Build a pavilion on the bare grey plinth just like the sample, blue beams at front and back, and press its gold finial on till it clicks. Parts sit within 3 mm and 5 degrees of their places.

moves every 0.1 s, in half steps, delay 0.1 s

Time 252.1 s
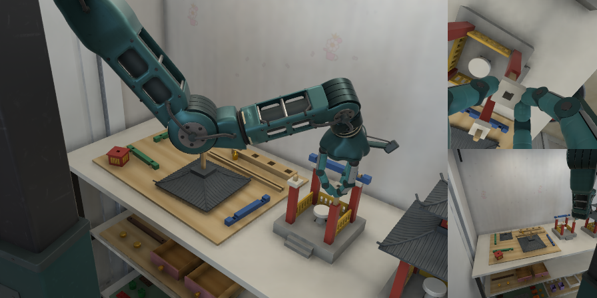C530 R559637442498600501434500425017t500463652i506503653m494503653e484593428

R498502499498502499500
R498504499
R499506502
R499508502
R500510500
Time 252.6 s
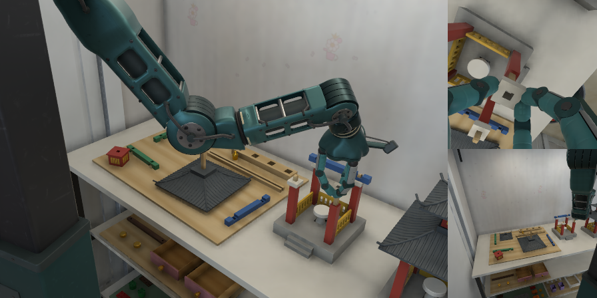C530 R559638442499600500433499426017t500463652i506503653m494503653e483593429

R500512500
R500516500
R498522499
R498524499
R500522500
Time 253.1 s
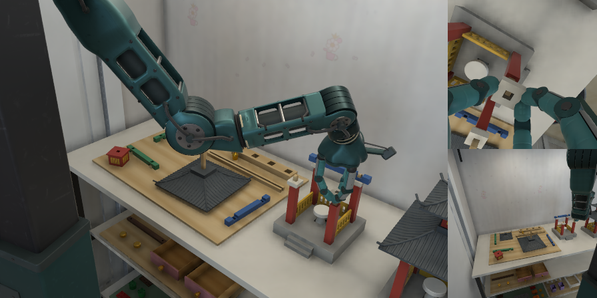C530 R559643442499600500433499426017t500463652i506503653m494503653e482594429

R500516500
R500510500
R500506500
hold
hold
